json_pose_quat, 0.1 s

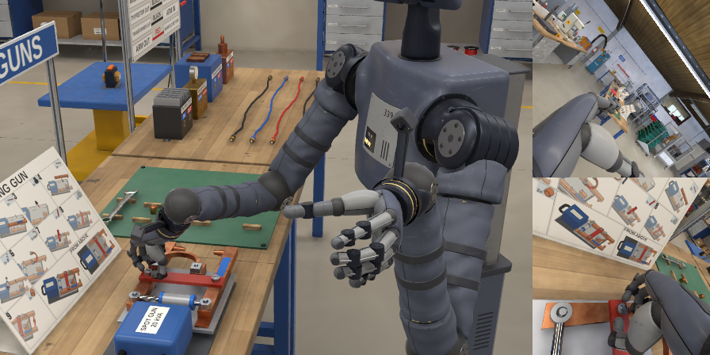R 552 -202 54, 0 0 -100, 50 -87 0, 15, tips 17 26 106, 17 68 108, 6 43 73, -10 40 62, -21 39 57. L 462 489 501, 100 7 4, 8 -99 -11, 96, tips 15 12 123, 21 -106 124, 4 -106 125, -13 -107 122, -28 -104 102. Base. Camera 737 1124 872, -30 -86 -41, -94 33 -1
{"right": {"position": [0.552, -0.202, 0.054], "rotation": [0.000, -0.966, -0.259, 0.001], "gripper": 0.015, "thumb": [0.017, 0.026, 0.106], "index": [0.017, 0.068, 0.108], "middle": [0.006, 0.043, 0.073], "ring": [-0.010, 0.040, 0.062], "little": [-0.021, 0.039, 0.057]}, "left": {"position": [0.462, 0.489, 0.501], "rotation": [0.066, -0.694, 0.011, -0.716], "gripper": 0.096, "thumb": [0.015, 0.012, 0.123], "index": [0.021, -0.106, 0.124], "middle": [0.004, -0.106, 0.125], "ring": [-0.013, -0.107, 0.122], "little": [-0.028, -0.104, 0.102]}, "base": [0.000, 0.000, 0.000]}

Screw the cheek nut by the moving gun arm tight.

{"right": {"position": [0.553, -0.203, 0.053], "rotation": [0.000, -0.902, -0.431, 0.002], "thumb": [0.017, 0.027, 0.106], "middle": [0.006, 0.043, 0.074], "ring": [-0.010, 0.040, 0.064], "little": [-0.021, 0.040, 0.060]}, "base": [0.000, 0.000, -0.001]}
